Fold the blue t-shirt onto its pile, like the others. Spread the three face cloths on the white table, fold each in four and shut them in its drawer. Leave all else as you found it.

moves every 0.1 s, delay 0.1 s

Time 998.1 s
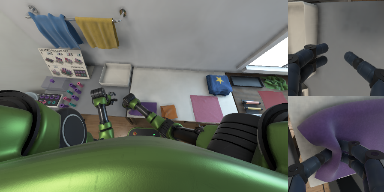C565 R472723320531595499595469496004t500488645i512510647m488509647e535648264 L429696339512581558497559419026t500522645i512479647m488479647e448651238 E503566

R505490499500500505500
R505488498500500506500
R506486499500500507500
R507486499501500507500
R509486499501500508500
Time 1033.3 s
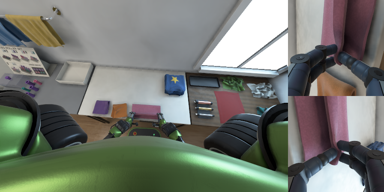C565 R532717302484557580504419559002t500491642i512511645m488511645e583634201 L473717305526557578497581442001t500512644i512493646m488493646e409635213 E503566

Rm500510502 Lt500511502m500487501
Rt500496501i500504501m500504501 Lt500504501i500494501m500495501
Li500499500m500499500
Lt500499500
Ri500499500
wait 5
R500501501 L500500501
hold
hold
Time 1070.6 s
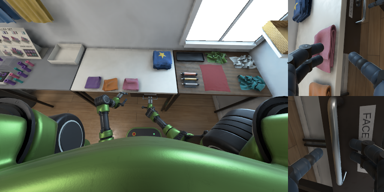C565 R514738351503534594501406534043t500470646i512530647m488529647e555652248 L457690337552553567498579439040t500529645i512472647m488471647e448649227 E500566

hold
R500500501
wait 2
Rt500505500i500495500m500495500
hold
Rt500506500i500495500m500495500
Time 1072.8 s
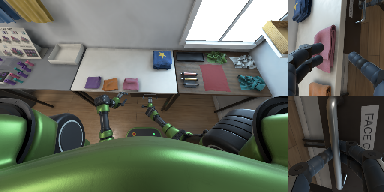C565 R514738352503534594501406534000t500492646i512507647m488507647e554652249 L457690337552553567498579439040t500529645i512472647m488471647e448649226 E500566

Rt500524485i500483491m500483491
hold
Rt500521487m500486493
Rt500520488
R500497496
R500497494m500488494
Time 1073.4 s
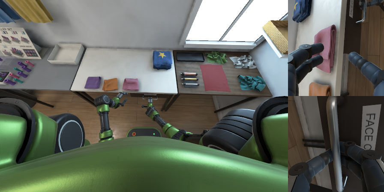C565 R514739352503534594501406534000t500496643i512502644m488503644e554652249 L457690337552553567498579438040t500529645i512472647m488471647e448649226 E500566

R499497491499500500500
R499497487
R499497483498500500500
R500497480498500501500
R499497477497500501500
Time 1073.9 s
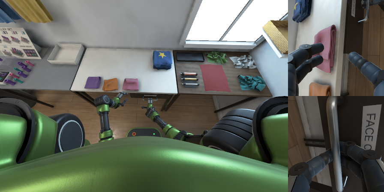C565 R514739349503536593501407536000t500496643i512502644m488503644e555652247 L457690337552553567498579438040t500529645i512472647m488471647e448649226 E500566

R499497475497500500500i500486493
R499497474496500500500
R499497474496500500500m500487493
R499497473496500500500
R499497473496500500500
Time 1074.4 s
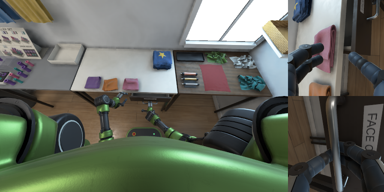C565 R514739339503541591501409541000t500496643i512502644m488502644e560651242 L457690337552553567498579438040t500529645i512472647m488471647e448649226 E500566

R500497473496500500500
R500497473496500500500
R500497473496500501500
R499497473495500500500
R500497473495500500500
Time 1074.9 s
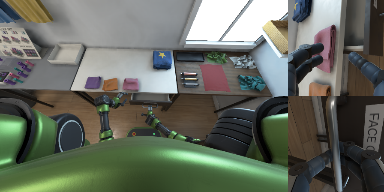C565 R513739328503547588501412547000t500496643i512502644m488502644e566650238 L457690337552553567498579438040t500529645i512472647m488471647e448649226 E500566

R500497473494500500500
R500497473494499500500
R500497473494499501500
R500497473494500501500
R500497473494500500500
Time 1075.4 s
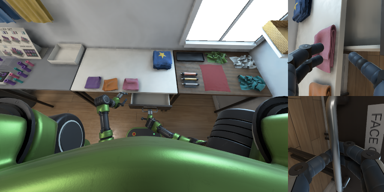C565 R513739317502554584501416554000t500496643i512502644m488502644e572649237 L457690337552553567498579438040t500529645i512472647m488471647e448649226 E500566

R500497473494500500500
R500497475495500500500
R500497478495500500500
R500497481496500500500
R500496484496500500500
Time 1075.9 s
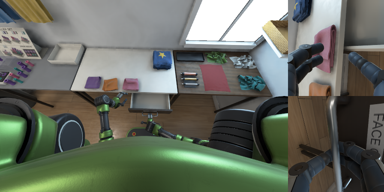C565 R513739307502561579502421561000t500496643i512501644m488502644e577648237 L457690337552553567498579438040t500529645i512472647m488471647e448649226 E500566

R500497487
R500497490498500500500
hold
hold
hold
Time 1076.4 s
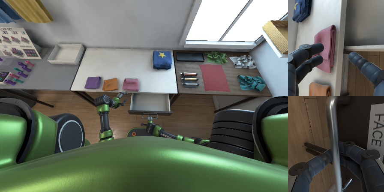C565 R512739302502564577502423564000t500496643i512501644m488502644e579648237 L457690337552553567498579438040t500529645i512472647m488471647e448649226 E500566

hold
R501497495499500500500
R501497492498500500500
R501497487497500500500
R500498484496500500500
R500498483495500500500
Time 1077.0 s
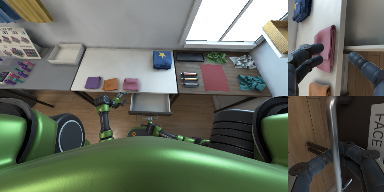C565 R513739300502566575502425566000t500496643i512501644m488502644e579647237 L457690337552553567498579438040t500529645i512472647m488471647e448649226 E500566

R501498482495500500500
R501498482495500500500
R500498483495500500500
R500499485496500500500
R501499488497500500500
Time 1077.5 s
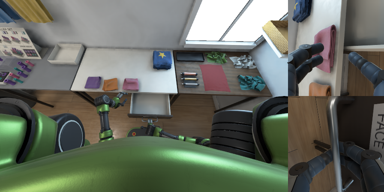C565 R512740293502571570502430571000t500497643i512501644m488502644e582647239 L457690337552553567498579439040t500529645i512472647m488471647e448649226 E500566

R501498492t500519489
R501498495t500519488
R501498497499500500500
R501498497
hold
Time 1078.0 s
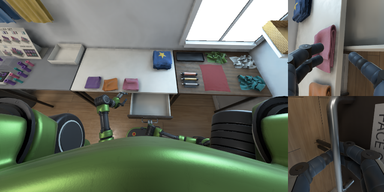C565 R512740291502573568502432573000t500497643i512501644m488502644e582647239 L457690337552553567498579439040t500529645i512472647m488471647e448649226 E500566

hold
R501498495499500500500
R501498492498500500500
R501498488497500500500
R501498486496500500500
R501498484495500500500
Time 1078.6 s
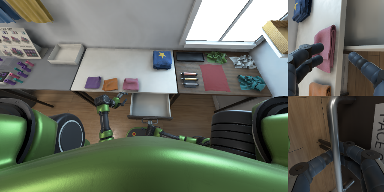C565 R512740289502575566502434575000t500497643i512501644m488502644e583646239 L457690337552553567498579439040t500529645i512472647m488471647e448649226 E500566

R501498484495500500500
R501498484495500500500
R501498484495500500500
R501498486496500500500
R501498489497500500500
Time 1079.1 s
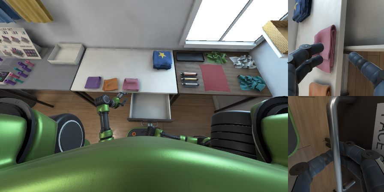C565 R512740283502580561502439580000t500497643i512501644m488502644e585646240 L457690337552553567498579439040t500529645i512472647m488471647e448649226 E500566

R501498493
hold
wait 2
R501498495499500500500
R501498493
R501498491498500500500
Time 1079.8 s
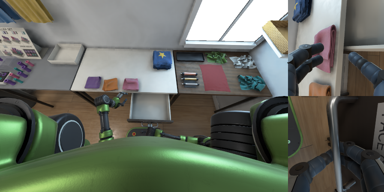C565 R512740281502581559502441581000t500497643i512501644m488502644e585646241 L457690337552553567498579439040t500529645i512472647m488471647e448649226 E500566

R501499489497500500500
R501499488497500500500
R501499487497500500500
R501499487497500500500
R501499488
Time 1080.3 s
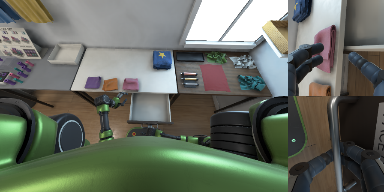C565 R512740277501583556502444583000t500498643i512502644m488502644e586646242 L457690337552553567498579439040t500529645i512472647m488471647e448649226 E500566

R501499489498500500500
R501499491498500500500
hold
hold
hold
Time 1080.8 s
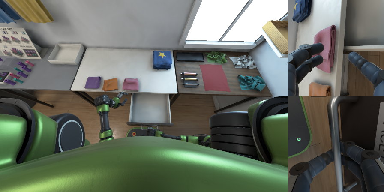C565 R512741274501585553503447585000t500498643i512502644m488502644e587645243 L457690337552553567498579439040t500529645i512472647m488471647e448649226 E500566

hold
R501499497t500507497i500496498m500496499
R501500497t500496502i500504502m500504502
Rt500487502i500512502m500512502
R501501498t500485502i500513501m500513501
Ri500511501m500511501
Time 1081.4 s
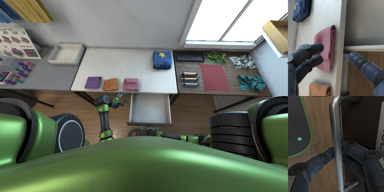C565 R512741273501585553503447585001t500490645i512509646m488509646e587645244 L457690337552553567498579439040t500529645i512472647m488471647e448649227 E500566

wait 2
Rt500499500
Ri500501500
Lt500504500i500495500m500496500
R500499499 L500499500t500509500i500491500m500492500
R500498498 L500500501
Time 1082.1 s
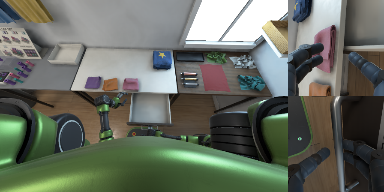C565 R512741273501585553503447585019t500481646i512517647m488517646e587645244 L457690337552553567498579439042t500530645i512471647m488471647e448649227 E500566

R500497496 L500500502499500500500
R500496495 L500500502
R500494494 L500500503
R499493494 L500501503499500500500
R499491493 L500501504498500500500
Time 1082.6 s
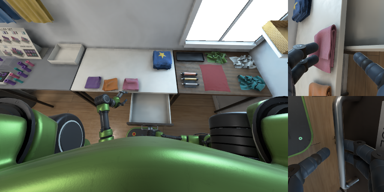C565 R512739272501585553503447585019t500481646i512518647m488517646e588645245 L457690338552554566498578438057t500538645i512464647m488464647e448649228 E500566

R500489493 L500501504
R500486494i500497499m500497499 L500501505498500499500
R500483496500499501500m500496499 L500501506498500499500
R501478498501498503500i500497499 L500502506498500500500
R501473499501497504500i500499500m500499500 L501502506498500500500
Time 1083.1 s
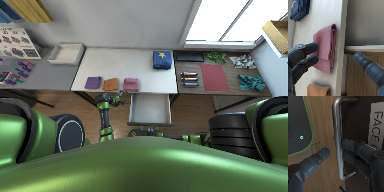C565 R512734269501585553502447585019t500481646i512518647m488518647e591644246 L457691340552556565499576436057t500538645i512463647m488464647e447650232 E500566

R502469499501496505500 L501502507497500500500
R502466499501496505500 L500501507
R503464500502496505500 L500502507497500500500
R502464500502496505500 L500502507
R502466500502496504500 L500502507497501500500
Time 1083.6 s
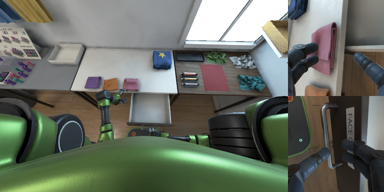C565 R512720269491584554502446584019t500481646i512517647m488517647e600640246 L458692344552558562499574433057t500538645i512463647m488464647e445651236 E500566

R501470499502496504500 L500502507
R501481499
R500491500 L500500501499500500500
hold
hold
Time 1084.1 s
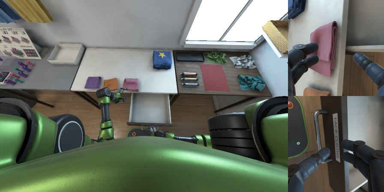C565 R513709269484582555500444583019t500481646i512517647m488517647e606636246 L458693346553560560498572431057t500538645i512463647m488464647e445651240 E500566

hold
R500493501501498503500t500496500i500504500m500504500 L500500503499500500500
R499486505502496505500t500488500i500513500m500513500 L500501505
R498481512503495507500t500481500i500519500m500519500 L500502507498500500500
R495481520504495507500t500485500 L500502507498500500500
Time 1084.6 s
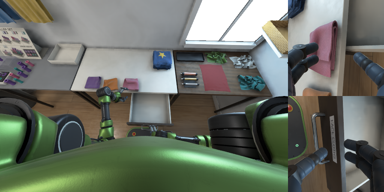C565 R512706270479580556500443582033t500474646i512524647m488524647e607635245 L458693347553561559498571429057t500538645i512463647m488464647e444652242 E500566

R494481529504495508500 L500502507497500500500
R491482536504495508500 L500502507
R490483543504495508500 L499501507497500500500
R488484547504494507500 L499502506
R487486551504494507500 L500502507497500499500
